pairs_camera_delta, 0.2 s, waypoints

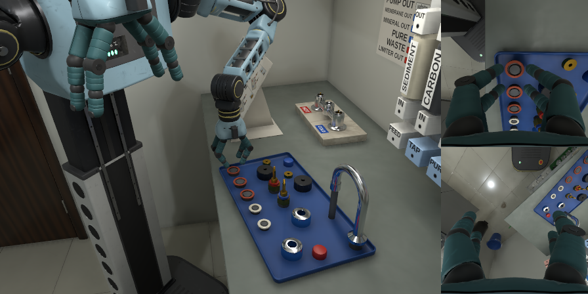R -116 -80 430, 7 86 51, 61 -44 66, 112, tips 19 -66 131, 19 66 131, -19 66 131, -19 -66 131. L 35 35 976, 8 86 51, 96 -21 20, 32, tips 19 24 131, 19 -24 131, -19 -24 131, -19 23 131. Base. Camera 586, -7 -86 -51

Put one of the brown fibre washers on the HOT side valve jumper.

R: position x=+0 y=+0 z=+0 rotation rx=+0.1 ry=+0.0 rz=+0.0 | L: position x=+0 y=+1 z=+0 rotation rx=+0.0 ry=-0.1 rz=+0.0 grip=+1 index index_x=+0 index_y=+0 index_z=+0 middle middle_x=+0 middle_y=+0 middle_z=+0 ring ring_x=+0 ring_y=+0 ring_z=+0 | base forward=+0 left=+0 turn_left=+0.0
